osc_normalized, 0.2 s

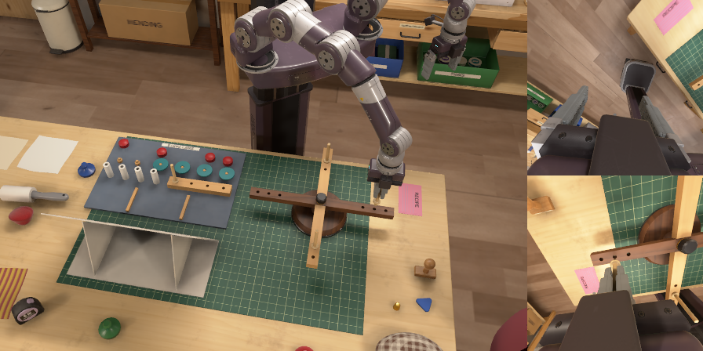R 535 -9 163, -1 0 -100, -58 -82 1, 9. L 285 346 313, 0 0 -100, 0 -100 0, 94. Base. Camera 1168 -665 1311, -57 25 -78, 42 91 -1

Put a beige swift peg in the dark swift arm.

[0.006, 0.001, -0.085, 0.000, 0.000, 0.000, 1.00, 0.000, 0.000, 0.000, 0.000, 0.000, 0.000, -1.00, 0.000, 0.000, 0.000]
